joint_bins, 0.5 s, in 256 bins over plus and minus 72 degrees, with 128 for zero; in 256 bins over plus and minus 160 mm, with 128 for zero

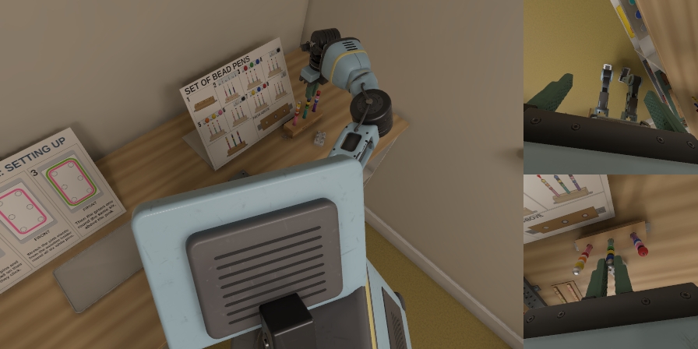R joints 88 131 -79 63 -62 85 159, 24 -817 941, 1 0 -100, -72 -70 0, 11. L joints 152 38 -78 124 126 -100 92, 339 135 1044, 0 0 -100, 0 -100 0, 110. Torso joints 308. Base. Camera 217 66 1741, -4 -55 -83, -100 -5 8

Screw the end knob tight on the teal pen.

128 128 128 128 127 128 123 61 128 128 128 128 128 128 128 255 128 128 128 128
